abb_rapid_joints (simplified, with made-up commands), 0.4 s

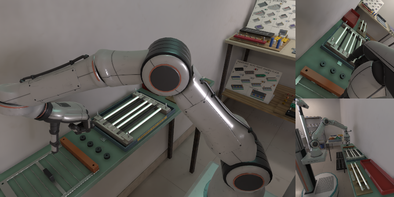R joints -31 31 81 -67 110 93, 603 185 971, 0 -1 -100, -2 -100 1, 98, tips 21 -15 175, 21 146 177, 9 62 105, -14 57 94, -30 55 85. Torso joints 477. Base. Camera 2 470 1570, 53 -62 -58, -77 -64 -2
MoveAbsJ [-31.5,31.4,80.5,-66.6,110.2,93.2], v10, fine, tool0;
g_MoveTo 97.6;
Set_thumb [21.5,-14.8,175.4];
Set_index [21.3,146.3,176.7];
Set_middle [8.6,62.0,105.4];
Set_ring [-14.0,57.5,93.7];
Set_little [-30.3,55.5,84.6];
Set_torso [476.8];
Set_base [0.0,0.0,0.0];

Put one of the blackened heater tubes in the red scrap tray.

MoveAbsJ [-28.5,24.2,91.3,-65.2,95.7,90.0], v150, fine, tool0;
g_MoveTo 67.8;
Set_thumb [21.7,6.1,177.2];
Set_index [21.4,122.3,178.2];
Set_middle [8.6,62.0,105.3];
Set_ring [-14.0,57.5,93.0];
Set_little [-30.0,55.5,84.7];
Set_base [0.0,-0.1,0.0];
